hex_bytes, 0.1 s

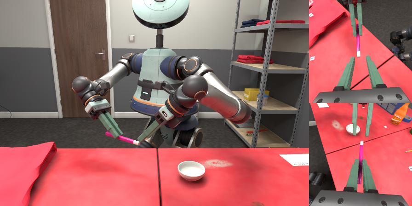R -124 302 666, 62 65 -44, -52 -8 -85, 10. L -26 286 616, -60 76 27, 50 8 86, 32. Camera 405, 0 27 96, 100 -1 0

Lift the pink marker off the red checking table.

800800800800800800FF88167E18567F780180B9F5
